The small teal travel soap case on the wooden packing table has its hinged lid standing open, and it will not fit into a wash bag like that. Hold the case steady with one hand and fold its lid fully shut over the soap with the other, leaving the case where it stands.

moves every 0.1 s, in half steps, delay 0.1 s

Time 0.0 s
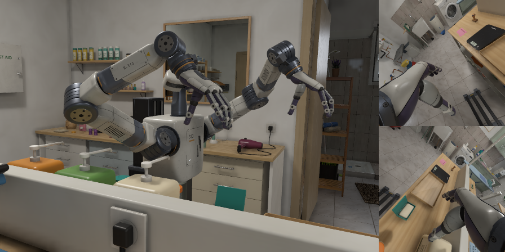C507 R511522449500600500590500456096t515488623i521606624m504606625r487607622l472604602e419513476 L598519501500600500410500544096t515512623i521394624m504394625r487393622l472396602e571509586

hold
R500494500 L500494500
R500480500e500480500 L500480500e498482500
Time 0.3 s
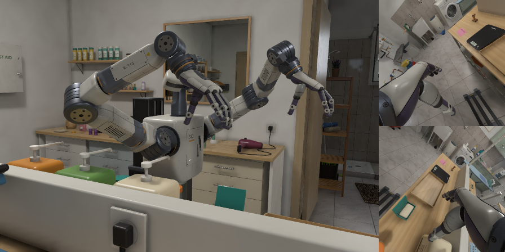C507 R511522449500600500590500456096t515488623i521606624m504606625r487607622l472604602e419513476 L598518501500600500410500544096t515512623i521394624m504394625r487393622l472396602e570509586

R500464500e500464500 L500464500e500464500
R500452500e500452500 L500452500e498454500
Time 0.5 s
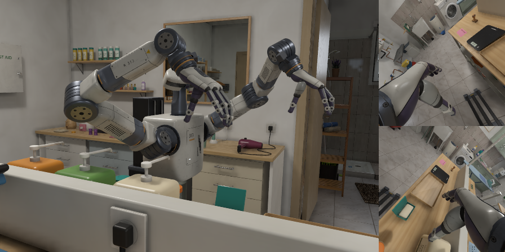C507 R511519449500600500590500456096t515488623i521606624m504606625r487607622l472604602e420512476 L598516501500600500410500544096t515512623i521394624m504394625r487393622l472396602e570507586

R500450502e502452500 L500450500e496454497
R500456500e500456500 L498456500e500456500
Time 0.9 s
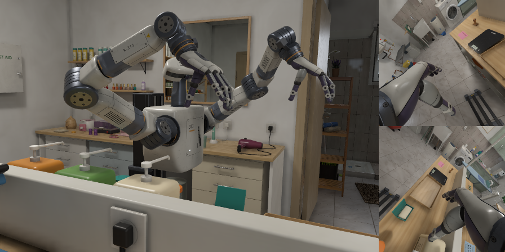C507 R511509449500600500590500456096t515488623i521606624m504606625r487607622l472604602e420500476 L598505501500600500410500544096t515512623i521394624m504394625r487393622l472396602e570496586

hold
L500500500
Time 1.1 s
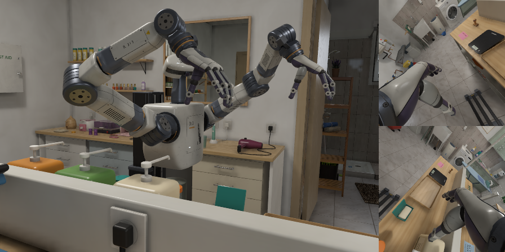C507 R511509449500600500590500456096t515488623i521606624m504606625r487607622l472604602e419500476 L598505501500600500410500544096t515512623i521394624m504394625r487393622l472396602e571495586

hold
hold
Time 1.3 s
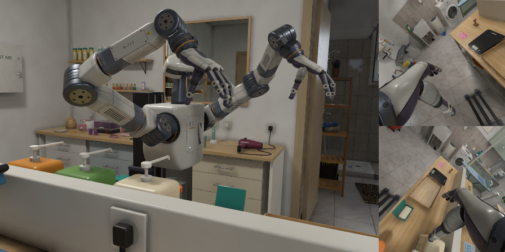C507 R511509449500600500590500456096t515488623i521606624m504606625r487607622l472604602e419500476 L598505501500600500410500544096t515512623i521394624m504394625r487393622l472396602e571495586

hold
B498500495
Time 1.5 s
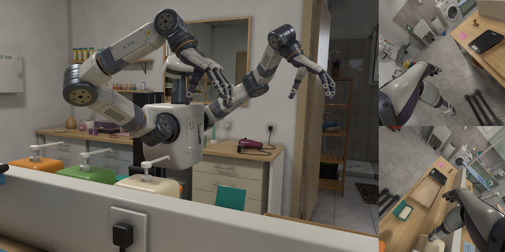C507 R511508449500600500590500456096t515488623i521606624m504606625r487607622l472604602e419500476 L598505501500600500410500544096t515512623i521394624m504394625r487393622l472396602e571495586

B492500481
B483500463
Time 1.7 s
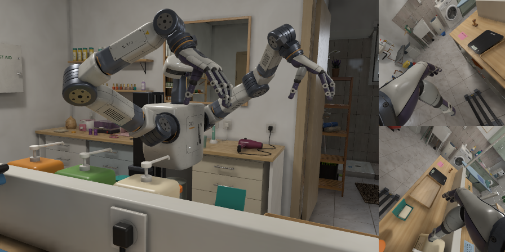C507 R510509449500600500589500455096t515488623i521606624m504606625r487607622l472604602e419500476 L597505500500600500411500545096t515512623i521394624m504394625r487393622l472396602e570495586

B476499449
B472498440
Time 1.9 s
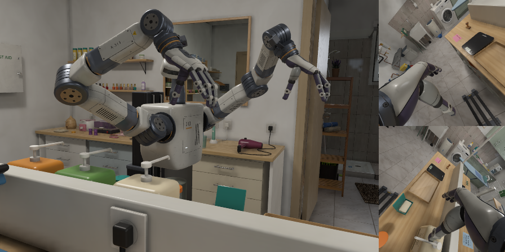C507 R497509448499600500586501449096t515488623i521606624m504606625r487607622l472604602e410500481 L588506494499600500414499551096t515512623i521394624m504394625r487393622l472396602e567495582

L492496501 B472497438
R502500500 B474496441
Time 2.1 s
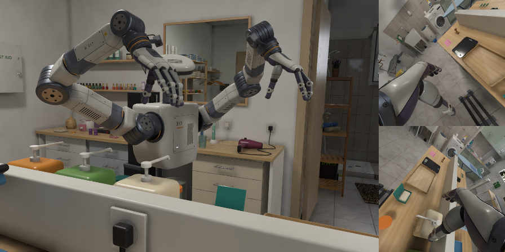C507 R476508450500600500581500441096t515488623i521606624m504606625r487607622l472604602e394500490 L570505486500600500419500559096t515512623i521394624m504394625r487393622l472396602e560495576

B479496452
B486496467
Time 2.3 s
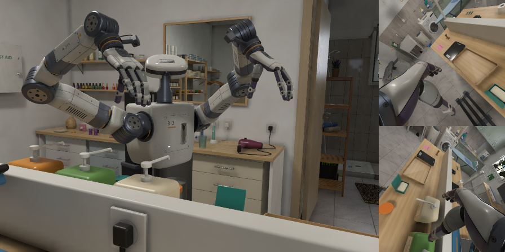C507 R458508452501600500575500434096t515488623i521606624m504606625r487607622l472604602e379500500 L555505480500600500425500566096t515512623i521394624m504394625r487393622l472396602e552495570

B494498484
hold
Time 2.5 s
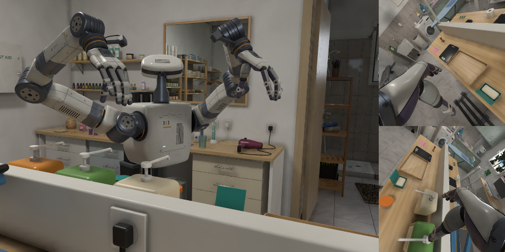C507 R448508454501600500572499431096t515488623i521606624m504606625r487607622l472604602e370500506 L547505478500600500427500569096t515512623i521394624m504394625r487393622l472396602e547495567

hold
hold
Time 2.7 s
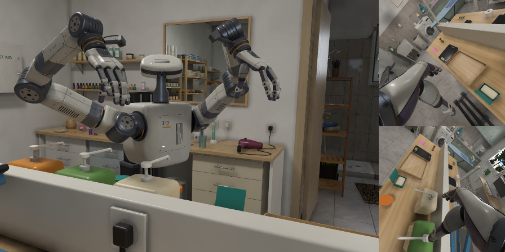C507 R449509453500600500572500431096t515488623i521606624m504606625r487607622l472604602e370500507 L548505477500600500427500569096t515512623i521394624m504394625r487393622l472396602e547495566

hold
hold
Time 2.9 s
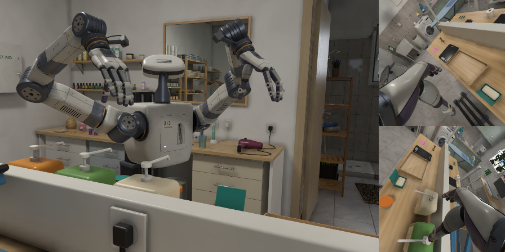C507 R451509453500600500572500431096t515488623i521606624m504606625r487607622l472604602e370500507 L549505477500600500427500569096t515512623i521394624m504394625r487393622l472396602e547495567

R514508513501506496500 L498512502495506503500t500491501i500509501m500509500r500510500l500507504e526504515
R538518525499514492500 L501530504491514506500t500489501i500512501m500512500r500512500l500509505e556508530
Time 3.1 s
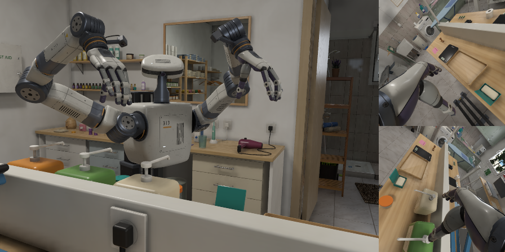C507 R450509453500600500572500431096t515488623i521606624m504606625r487607622l472604602e370500507 L548505477500600500428500569096t515512623i521395624m504394625r487393622l472396602e547495566

R562526541500524488500 L506550509488522510500t500487501i500513501m500512500r500512500l501509504e580520544
R573530549500530486500 L502560511483530513500t500488500i500511500m500512500r500512500l501510504e589536546
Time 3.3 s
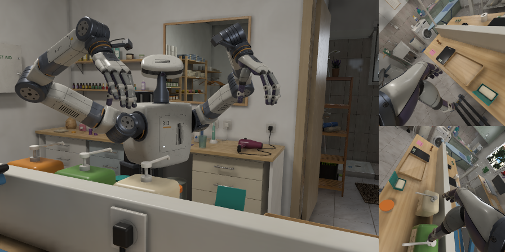C507 R455511456504600500568497426096t515488623i521606624m504606625r487607622l472604602e370499508 L548509477497600496432501573083t515503624i521405625m504404625r488403622l472403606e552496569

R576538554499532484500 L498566512481532515500t500488500i500511500m500512500r500512500l500508502
R576540552499530482500 L496564510481532515500t500488500i500510500m500512500r500512500l500516502
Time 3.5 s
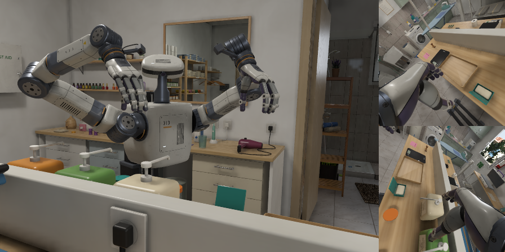C507 R465516463510599499556493417096t515488623i521606624m504606625r487607622l472604602e371494512 L548517479490599489443504582065t515493624i521414626m504413625r488413622l473410609e566502577

R577542548501530482500 L498564510481532515500t500488500i500511500m500512500r500512500
R576546544501532482500e542452505 L498564510483532515500t500489500i500512500m500512500r500512500l500511500
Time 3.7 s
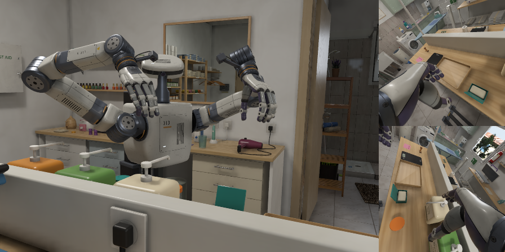C507 R471519467515599497549490413096t515488623i521606624m504606625r487607622l472604602e372491514 L547522479486598485450506587055t515488625i521418626m504418625r488418622l472418610e570506579

R578550542501532482500e549466478 L500564510483530515500t500491500i500512500m500512500r500512500l500510500
R577554538501530482500e558470459 L499564508481532515500t500491500i500513500m500512500r500512500l500510500
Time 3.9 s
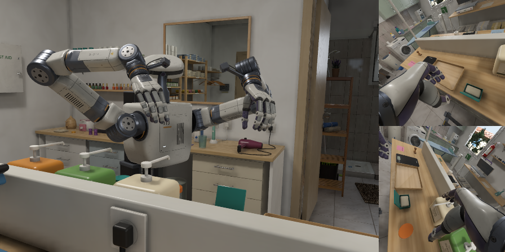C507 R481525473522597495535487407096t515488623i521606624m504606625r487607622l472604602e379484513 L547530481477595480462510592037t515480625i521428626m504428625r488428622l472426610e579518584

R573560533501532482500e571468452 L499566508481532515500t500490500i500513500m500512500r500512500l500511500
R570564529499532482500e587470446 L499564508481532515500t500490500i500507500m500511500r500511500l500511500
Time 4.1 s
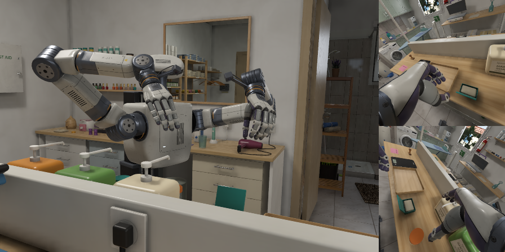C507 R487529476526596493527486405096t515488623i521606624m504606625r487607622l472604602e383482511 L546536481471593477470514594028t515476625i521434626m504434626r488434622l472431610e582522586

R567572522499532482500e600478438 L499566508481532515500t500489500i500507500m500506500r500506500l500506500
R564576515501532482500e611488432 L499566508481530515500t500497499i500504499m500501499r500503500l500504500
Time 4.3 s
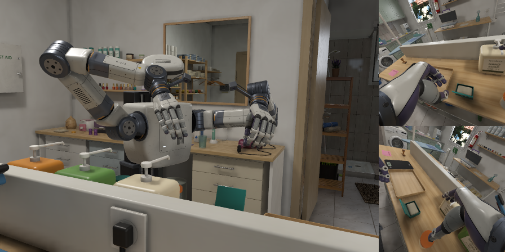C507 R494536479531595489515484402096t515488623i521606624m504606625r487607622l472604602e392478506 L546542482464590475481519596015t515470625i521439626m504440626r487440622l472438610e586531589

R558582506501532482500e618502427 L499566506483530515500t501486495i499511497m500505498r500501500
R553586501501532482500e623520422 L501566506483532513500t500495499i500504499m500502500
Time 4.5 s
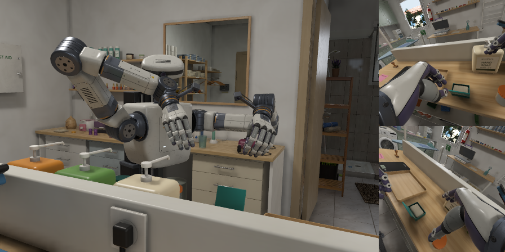C507 R501544480535593485502484401096t515488623i521606624m504606625r487607622l472604602e403477499 L545549483457586473490525596009t515466624i521443625m504441625r488442622l472440610e588540592

R547590496501532480500e624542418 L501566506481532513500t501485495i500507497m500505498
R542592491501530482500e617562421 L499564506481530515500t503478490i500511495m500506497
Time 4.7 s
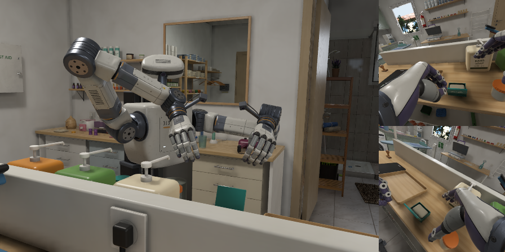C507 R507553480539590481490484402096t515488623i521606624m504606625r487607622l472604602e416478491 L545556483450582474500530595000t516460622i521447624m504444625r488442622l472441610e588549594

R533584487501528484500e597574432 L499558504483528513500t500502500i500499500m500501500
R524572488500524486500e575576444 L500550502486524512500t500507503i500498501m500498502
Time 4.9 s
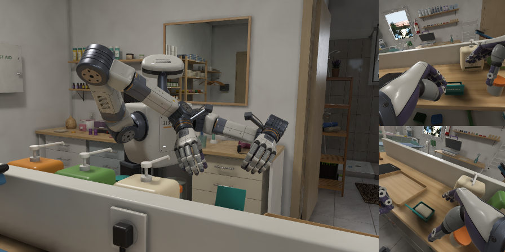C507 R511563479542588477479485403096t515488623i521606624m504606625r487607622l472604602e429484483 L545562484443578474508537593000t515454620i522447624m504447623r488442622l472441610e587558595

R514554490500518490500e550566456 L498536502488518508500t500508503i500496501m500496502
R509536494499512494500e532552469 L498524502493512505500t500505502i500497501m500497501
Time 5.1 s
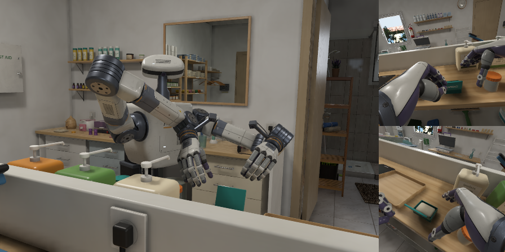C507 R514571477544586473469486406096t515488623i521606624m504606625r487607622l472604602e440496475 L544567484437574475515543589001t515461623i521445625m504445625r488442622l472441610e584568595

R503518496e513530482 Lt500502501
R500506500
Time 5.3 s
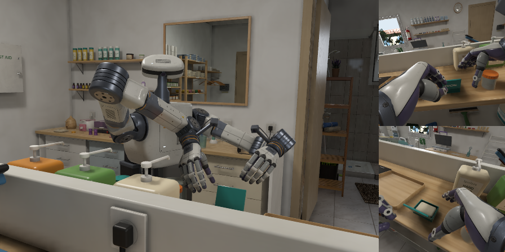C507 R514573477545585472467487407096t515488623i521606624m504606625r487607622l472604602e441498474 L544569484436573476516544588005t515463624i521443625m504443625r488442622l472441610e583569594

hold
L498502500500500500500
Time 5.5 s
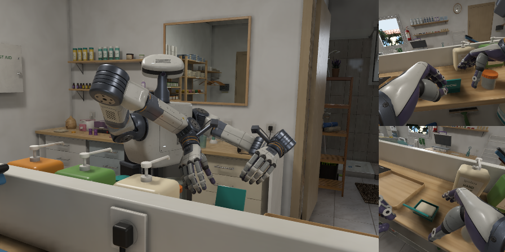C507 R514573476545585472466487407096t515488623i521606624m504606625r487607622l472604602e441499473 L544569484436573476517544588005t515463624i521443625m504443625r488442622l472441610e583569594

L500502500
hold
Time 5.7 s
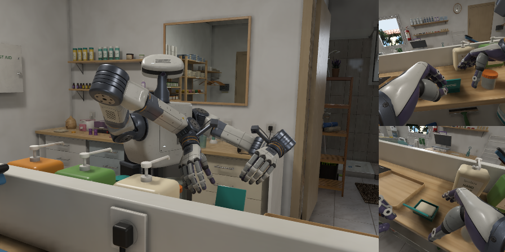C507 R514573477545585472466487407096t515488623i521606624m504606625r487607622l472604602e441499473 L544569484436573476517544588005t515463624i521443625m504443625r488442622l472441610e583569594

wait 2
R502500500
L502500500
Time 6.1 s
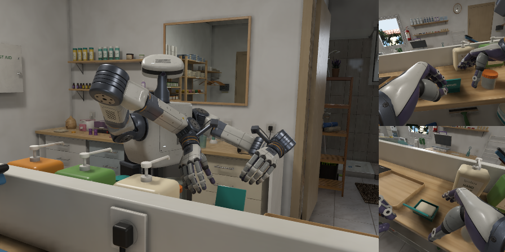C507 R514573477545585472467487407096t515488623i521606624m504606625r487607622l472604602e442499473 L544569484436573476517544588005t515463624i521443625m504443625r488442622l472441610e583570594

hold
hold
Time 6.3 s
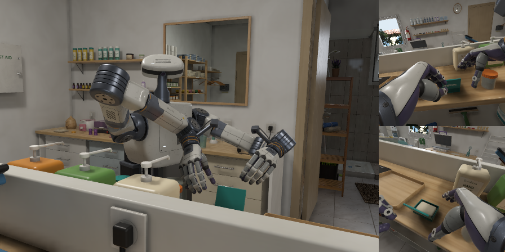C507 R514573477545585472467487407096t515488623i521606624m504606625r487607622l472604602e442499473 L544569484436573476517544588005t515463624i521443625m504443625r488442622l472441610e583570594

hold
R497512491t500505501i500495501m500495500r500495500l500497502
R497524481
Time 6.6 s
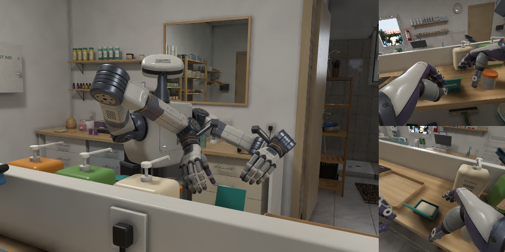C507 R514573477545585472467487407096t515488623i521606624m504606625r487607622l472604602e442499473 L545569484436573476517544588005t515463624i521443625m504443625r488442622l472441610e583570594

R497534473t500505501i500493501m500495500r500495500l500497502
R501538472t500504500i500496500m500495500r500495500l500496502
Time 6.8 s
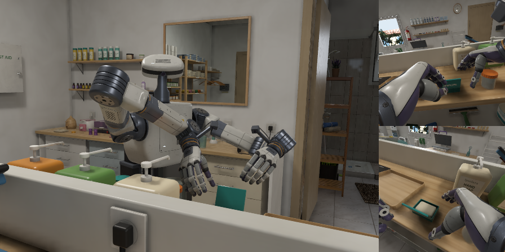C507 R514575475544585472467487407095t515492624i521601625m504603625r488603622l472602604e441501472 L545569484436573476517544588005t515463624i521443625m504443625r488442622l472441610e583570594

R505542472t500510502i500495501m500498500e497540481
R508542475t500502500i500499500m500497500e498552477
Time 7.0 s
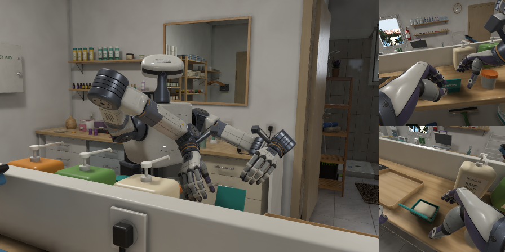C507 R514579472545585472467487407090t515494624i521598626m504600625r488600622l472600605e441503471 L544569484436573476517544588005t515463624i521443625m504443625r488442622l472441610e583570594

R510540479500502498500i500501500e505544483
R511534484
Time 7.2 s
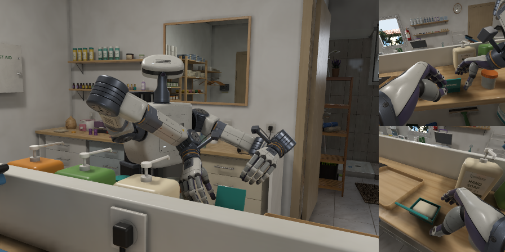C507 R515584469544585472467487407083t515499625i521596626m504599625r488598622l472598606e441509469 L545569484436573476517544588005t515463624i521443625m504443625r488442622l472441610e583570594

R512526488
R512520492
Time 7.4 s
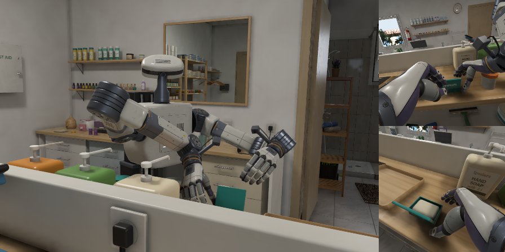C507 R516587467545585472466487407086t515497624i521597626m504597625r488598622l472598606e442512468 L544569484436573476517544588005t515463624i521443625m504443625r488442622l472441610e583570594

R509514495
R505510497
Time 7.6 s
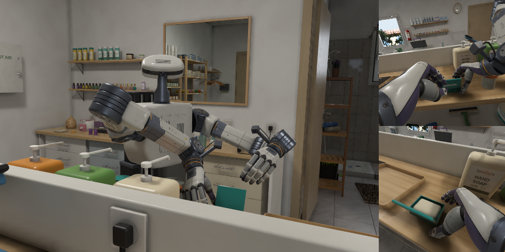C507 R517590466545585472466487407086t515496624i521598626m504597625r488598622l472598606e444513467 L545569484436573476517544588005t515463624i521443625m504443625r488442622l472441610e583570594

hold
hold
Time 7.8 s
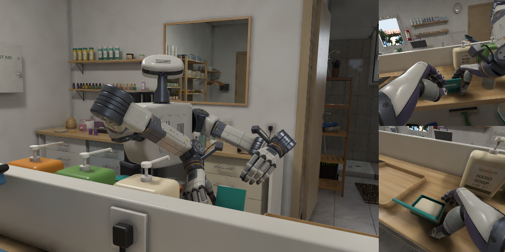C507 R518591466545585472466487407086t515496624i521598626m504597625r488598622l472598606e445513467 L545569484436573476517544588005t515463624i521443625m504443625r488442622l472441610e583570594

hold
Rt500512500i500489500m500488500r500488500l501493503 L496504499
R500500500500498502500 L492510501
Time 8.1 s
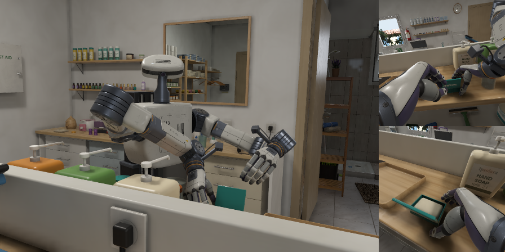C507 R518591466545585472466487407086t515497624i521597626m504597625r488597622l472598606e445513467 L544569484436573476517544588005t515463624i521443625m504443625r488442622l472441610e583570594

Rt500511500i500490500m500488500r500489500l500492503 L488518500
Rt500504500i500497500m500495500l500493502 L486522500
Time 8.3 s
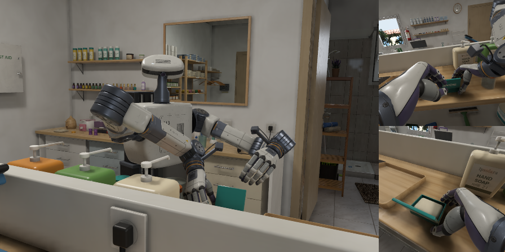C507 R518591466545585472466487407069t515505625i521589626m504588625r488588622l473593608e445513467 L544570484436573476517544588005t515463624i521443625m504443625r488442622l472441610e583570594

Rt500504500i500497500m500497500r500497500l500494501 L482524497
Ri500497500 L479526494500502500500
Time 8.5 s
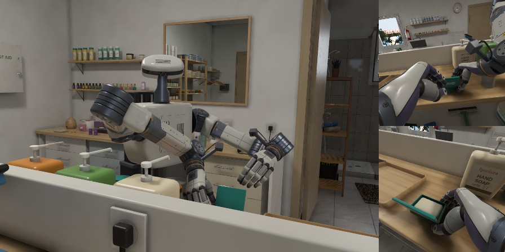C507 R518591466545585472467487407061t515509625i521586626m504584625r488585622l472588609e445513467 L542572484436573476517544588005t515463624i521443625m504443625r488442622l472441610e582572595

Rt499500500i500501500 L475524490
Rt500512499i500495499m500496499r500496500l500497500 L476518484
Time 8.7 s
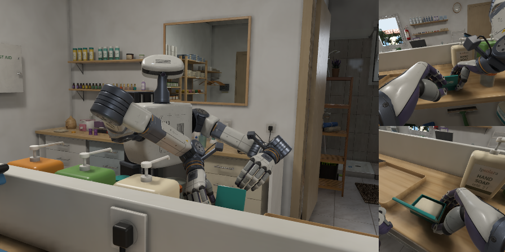C507 R518591466545585472467487407059t515510624i521585626m504583625r488583622l473585610e445513467 L540575484436573476517544588005t515463624i521443625m504443625r488442622l472441610e581573594

Rt501525497i500488499m500493499 L477510480
R500502500t502530495i500485499m500491499 L476502475e490492476
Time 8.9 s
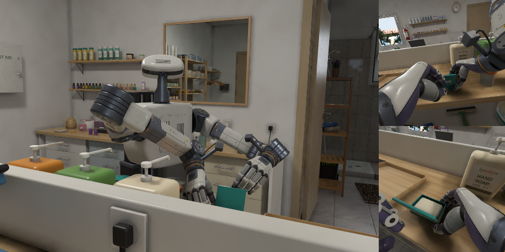C507 R518591466545585472467487407058t515511624i521585626m504582625r488582622l473584610e445513467 L538577482435573477517544588005t515463624i521443625m504443625r488442622l472441610e580574593

Rt501521497i500489500m500494499 L479490470504500499500
Rt501515498i500490499m500492499r500497500l500496499 L482480464511500498500
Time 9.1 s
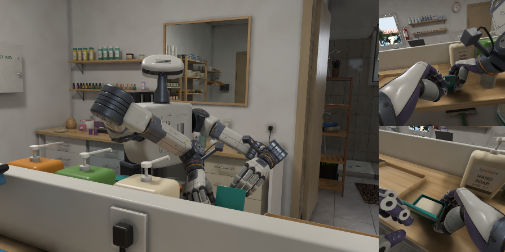C507 R518591466545585472467487407055t515514625i521585625m504583625r488580622l473582610e445513467 L535577480435573477517544588005t515463624i521443625m504443625r488442622l472441610e579574590

Rt500509499i499492500m500493499 L483480460515500497500
R500500498t500506499i499494499m500494499 L481482458517500497500
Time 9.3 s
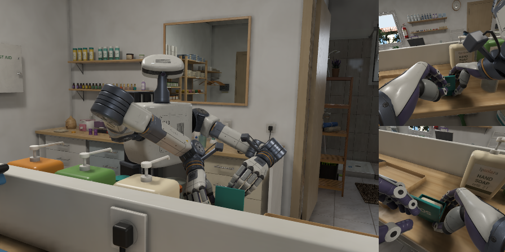C507 R518591466545585472467487407056t515514625i521585625m504583625r488578622l473579609e445513467 L533575475436574480518539590005t515463624i521443625m504443625r488442622l472441610e577568583

Rt500505500i500495500 L479490458517500495500
Rt500504500i500496500m500496500 L479498456519498495500
